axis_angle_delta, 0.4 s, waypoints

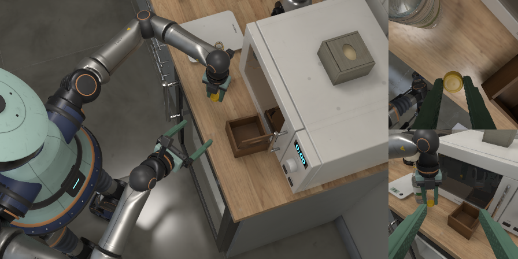R 413 246 1199, 22 88 -42, 97 -24 1, 80. L 381 464 1010, 0 1 -100, 100 4 0, 31. Camera 629 -235 2507, -16 35 -92, 90 43 1

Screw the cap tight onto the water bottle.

left position: 0.3 -1.1 14.4; rotation: -0.01 0.00 1.00 27.9; gripper: 0.0
